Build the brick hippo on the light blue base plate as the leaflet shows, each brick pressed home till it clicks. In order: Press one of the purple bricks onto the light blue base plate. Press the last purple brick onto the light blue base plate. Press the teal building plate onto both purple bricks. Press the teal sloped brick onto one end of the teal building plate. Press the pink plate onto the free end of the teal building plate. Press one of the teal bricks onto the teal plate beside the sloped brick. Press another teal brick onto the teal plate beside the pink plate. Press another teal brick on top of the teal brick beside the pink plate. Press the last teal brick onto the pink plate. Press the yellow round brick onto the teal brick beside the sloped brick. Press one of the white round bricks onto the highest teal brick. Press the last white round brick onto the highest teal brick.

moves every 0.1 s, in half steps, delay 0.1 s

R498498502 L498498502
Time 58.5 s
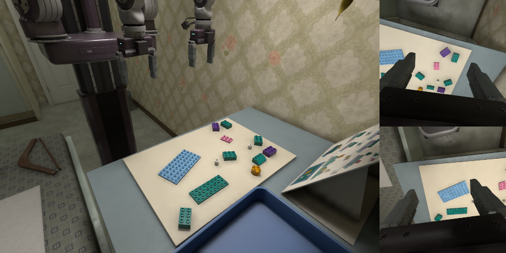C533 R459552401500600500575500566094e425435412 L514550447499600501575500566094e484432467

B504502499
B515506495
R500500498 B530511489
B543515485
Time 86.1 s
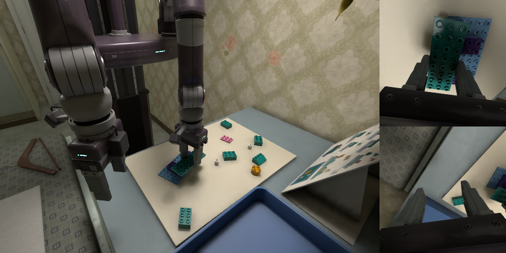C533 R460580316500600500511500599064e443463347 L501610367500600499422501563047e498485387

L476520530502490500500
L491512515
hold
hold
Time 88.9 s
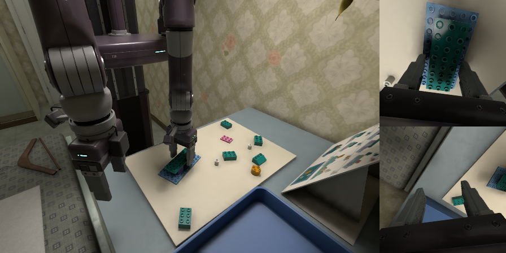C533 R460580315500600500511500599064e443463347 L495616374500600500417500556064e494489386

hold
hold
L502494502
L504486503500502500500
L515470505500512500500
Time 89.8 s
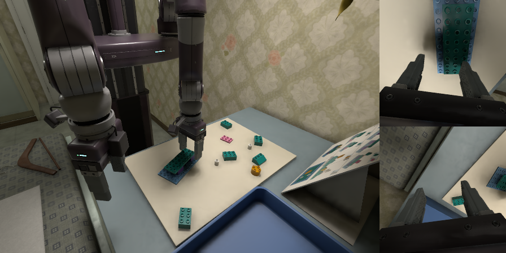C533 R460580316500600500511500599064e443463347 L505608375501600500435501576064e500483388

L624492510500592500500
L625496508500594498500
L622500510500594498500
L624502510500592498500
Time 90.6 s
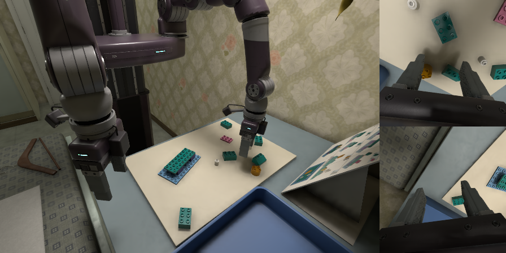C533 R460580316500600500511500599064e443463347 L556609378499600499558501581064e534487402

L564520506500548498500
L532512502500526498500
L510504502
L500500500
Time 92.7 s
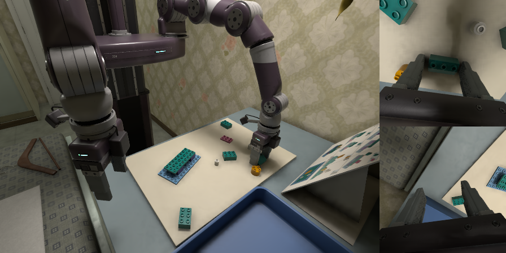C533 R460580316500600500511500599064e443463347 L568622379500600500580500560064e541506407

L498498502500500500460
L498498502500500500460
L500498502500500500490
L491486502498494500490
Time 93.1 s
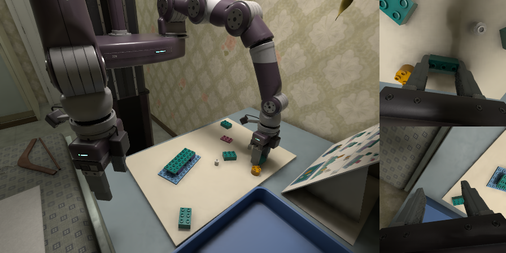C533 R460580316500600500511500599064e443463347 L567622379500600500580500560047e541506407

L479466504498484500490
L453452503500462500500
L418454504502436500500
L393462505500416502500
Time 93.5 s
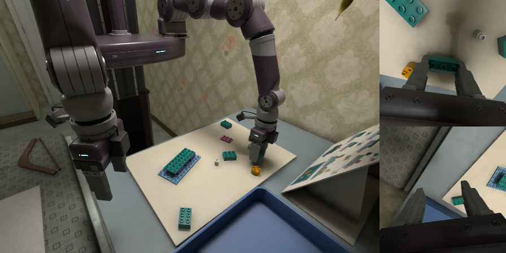C533 R460580316500600500511500599064e443463347 L563616379500600499571500570047e539498405

L385472506500410502500
L384480508500408502500
L386484508500408502500
L384488508499406504500
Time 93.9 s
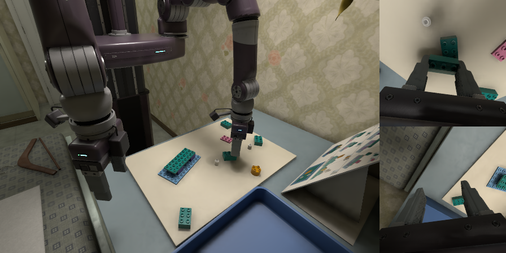C533 R460580316500600500511500599064e443463347 L541610380501600500517500599047e528486398

L384492508499408504500
L384496508500408502500
Re501502496 L387498506500410502500e411498487
L402504503502418500500
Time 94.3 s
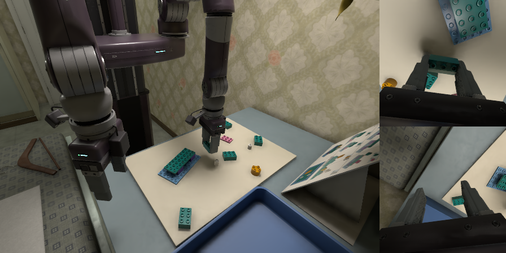C533 R460580316500600500511500599064e443463347 L517608382500600499452501588047e513481392

L424512501502438500500
L451514501500460502500
L478508500500482502500e476516530
L494500499e493506527
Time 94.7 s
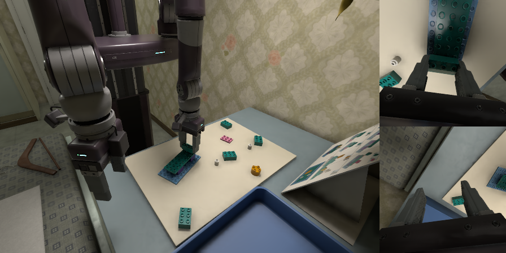C533 R460580315500600500511500599064e443463347 L501611383501600501418500557047e499483390

Le497504518
Le496504511
Le496504507
hold
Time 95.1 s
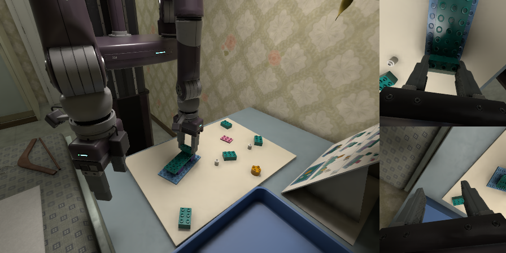C533 R460580316500600500511500599064e443463347 L500611382500600500417500556047e499484392

hold
L499506504
L497510504502498498500
L499512504
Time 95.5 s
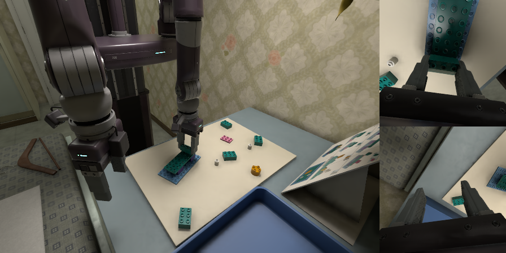C533 R460580315500600500511500599064e443463347 L500611382500600501417500556047e499484390

L501510506500500500500
L501512504
L501516504
L501522504
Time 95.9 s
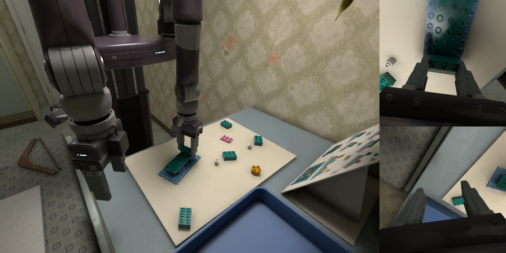C533 R460580316500600500511500599064e443463347 L500612382501600501417500555047e498485389

L501526504
L501528504
L501526504
L501518504
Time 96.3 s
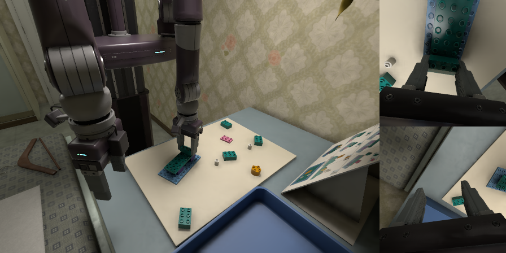C533 R460580316500600500511500599064e443463347 L500613382500600501417500555047e499486389

L501510504
L501508504
hold
hold
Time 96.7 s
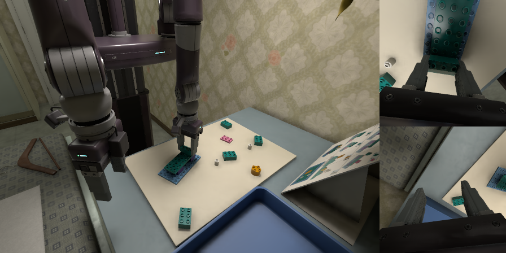C533 R460580315500600500511500599064e443463347 L500613382501600501417500555047e499486389

L501502504
L500498502
hold
L498500500498500500500
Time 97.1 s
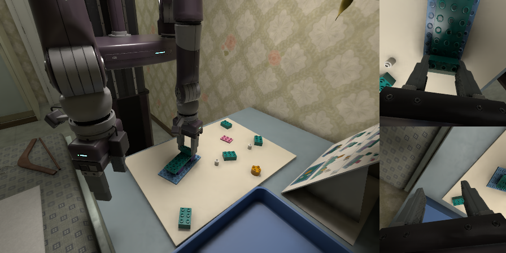C533 R460580315500600500511500599064e443463347 L500613382500600501416500555047e498485389

L502500502
L504502503
L501502504
L499502506
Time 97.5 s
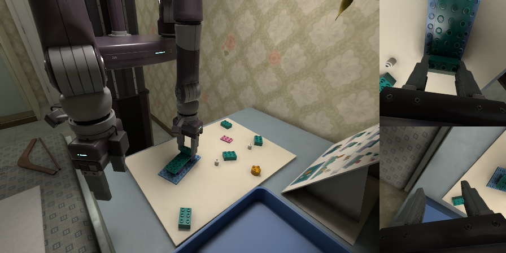C533 R460580316500600500511500599064e443463347 L500613382500600501417500555047e499486390

L497502504
L498504502
L500508500
L500514502
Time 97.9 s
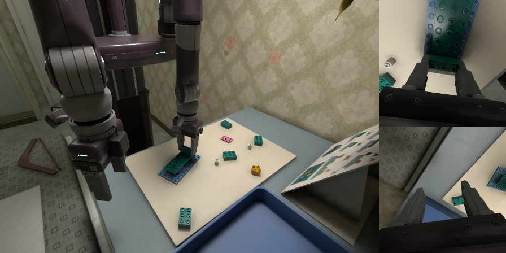C533 R460580316500600500511500599064e443463347 L500613382501600501417500555047e498485390

L502520502
L502524502
L502526502
R502500500 L502524502
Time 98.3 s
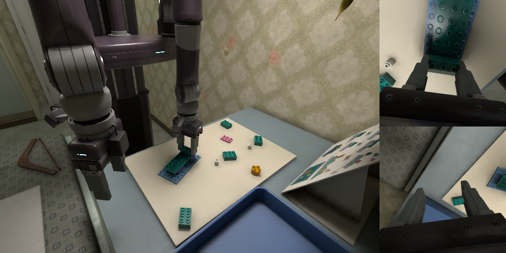C533 R460580316500600500511500599064e443463347 L500613382501600500417500555047e499486390

L502516502
L500510502
L500508502
hold
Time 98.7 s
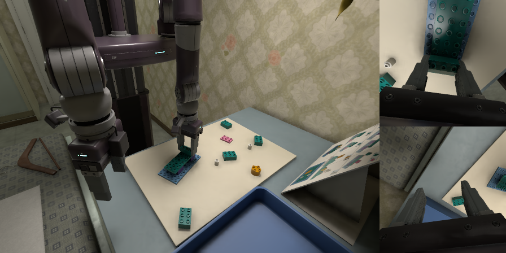C533 R460580316500600500511500599064e443463347 L500613382501600500417500555047e498486390

hold
hold
L500502502500500502500
L500498502498498502500
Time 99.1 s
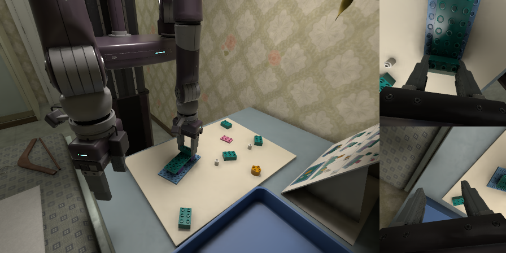C533 R460580316500600500511500599064e443463347 L500613382501600500417500555047e498486390

hold
L502500502
L501502504
L501502506
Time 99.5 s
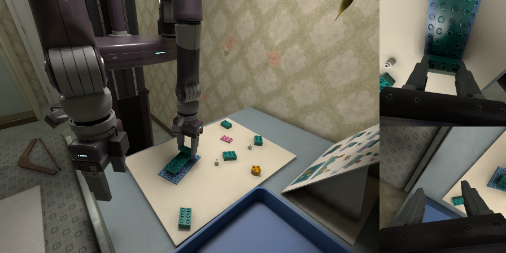C533 R460580316500600500511500599064e443463347 L500613382500600499416500554047e498486392

L497502506
L495502503
L498500500
L502502500
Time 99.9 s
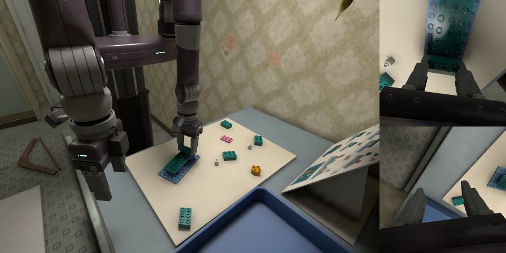C533 R460580316500600500511500599064e443463347 L500613383500600499416500554047e498486393

L502506500
L502510502
L502514502
L502516502
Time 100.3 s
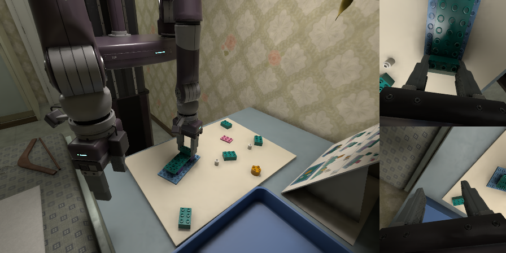C533 R460580316500600500511500599064e443463347 L500613382500600499416500554047e498486393

L502518502
L502518502
L502520502
L502518502
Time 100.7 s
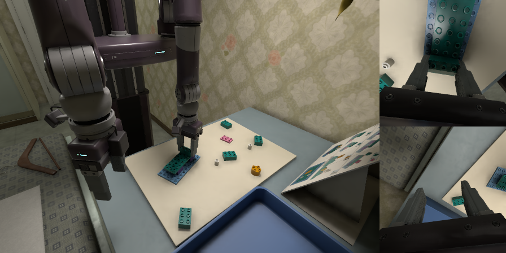C533 R460580316500600500511500599064e443463347 L500614382500600499416500554047e498487393

L501510504
L501502504
L501500504
hold
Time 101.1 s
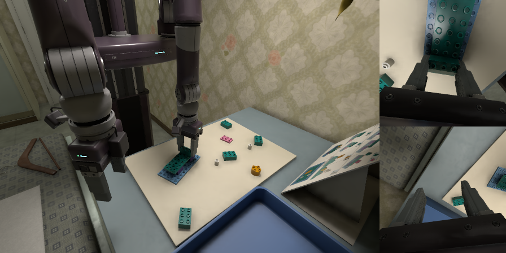C533 R460581315500600500511500599064e443463347 L500614382500600499416500554047e498487393

hold
hold
L500500502
L500500502500500500517
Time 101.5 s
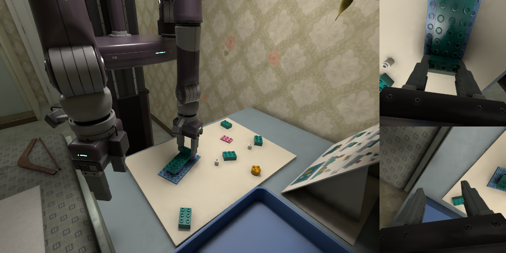C533 R460580316500600500511500599064e443463347 L500614383500600499416500554047e498487393

hold
hold
hold
L500498502
L500492502
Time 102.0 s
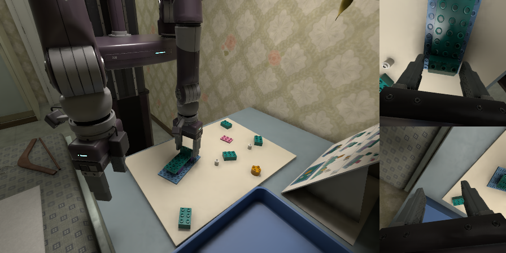C533 R460580316500600500511500599064e443463347 L500614383500600500416500554064e498487393

L500484502
L503464505
L512450513500502500500
L541456532500504500500
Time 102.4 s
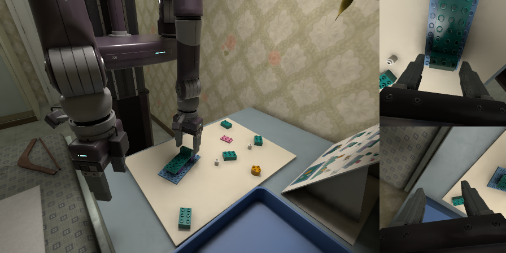C533 R460580315500600500511500599064e443463347 L501609383500600499416500554064e498483393

L571474555500506500500
L588490568500506500500
L594502573500506500500
L594510573502506498500
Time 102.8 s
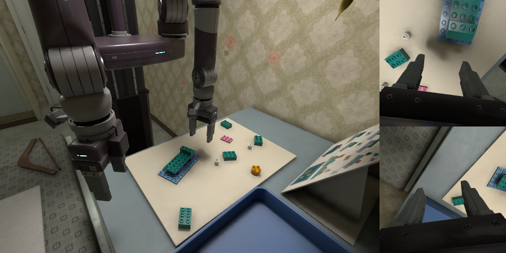C533 R460580316500600500511500599064e443463347 L515604393499600499418500558064e509477403

Re500502498 L592516573502506498500e581516544
Re501502496 L590522571500506498500e575524555
Re503502496 L586526570500506498500e564530559
Re502500498 L566530558500504498500e553532543
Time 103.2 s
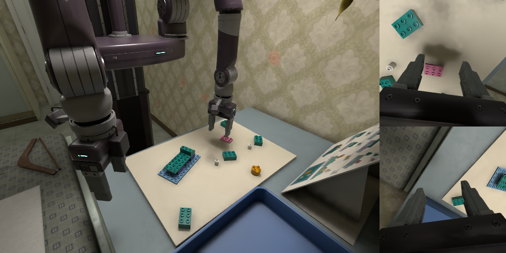C533 R460580316500600500511500599064e443463347 L534608406499600499421500561064e524481415

L545530541500504498500
L522518521
hold
L500500502
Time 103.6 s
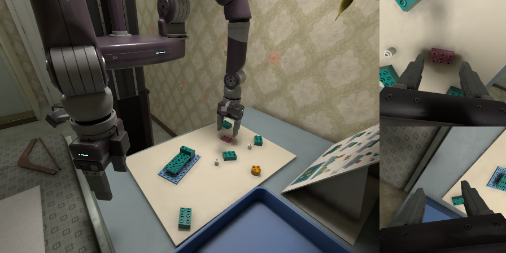C533 R460580316500600500511500599064e443463346 L542612413500600500422500563064e532486422

hold
L500502502
L501516504
L501532504
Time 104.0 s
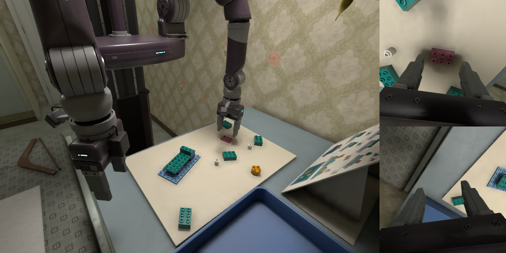C533 R460580316500600500511500599064e443463346 L542613413500600500422500563064e532486422

L500538502
L500534500
L500524502
L500514502
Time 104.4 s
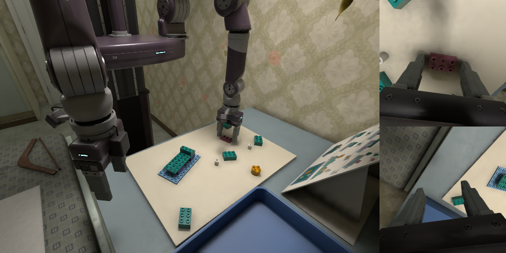C533 R460580316500600500511500599064e443463346 L543621413500600500422500563064e533493422

hold
hold
hold
L498498502500500500460
L498498502500500500460
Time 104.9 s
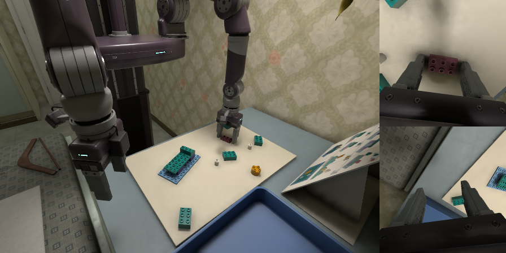C533 R460580316500600500511500599064e443463346 L543622413500600500422500563064e534495422

L500498502500500500460
L500498502500500500490
L494486499500500500490
L487462491500500498490
